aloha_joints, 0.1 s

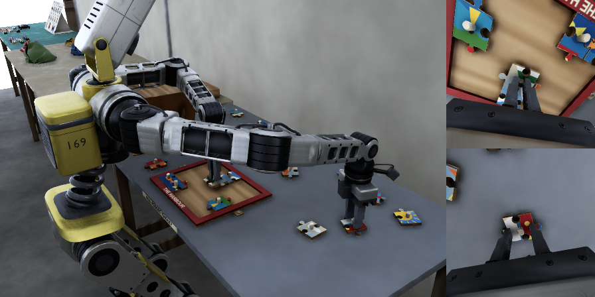R joints 90 59 -108 64 -82 74 -157, 500 -467 826, 0 0 -100, -33 -94 0, 34. L joints 88 0 -101 100 86 -80 112, 314 -79 838, 0 0 -100, -20 98 0, 10. Torso joints 361. Base. Camera -243 -1065 1486, 46 77 -44, 85 -53 -4
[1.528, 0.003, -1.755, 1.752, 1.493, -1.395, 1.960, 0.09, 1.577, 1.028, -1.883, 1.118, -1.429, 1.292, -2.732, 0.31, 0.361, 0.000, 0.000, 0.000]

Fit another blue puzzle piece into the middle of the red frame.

[1.525, -0.002, -1.756, 1.745, 1.492, -1.395, 1.957, 0.00, 1.577, 1.028, -1.883, 1.117, -1.428, 1.292, -2.733, 0.31, 0.361, 0.000, 0.000, 0.000]
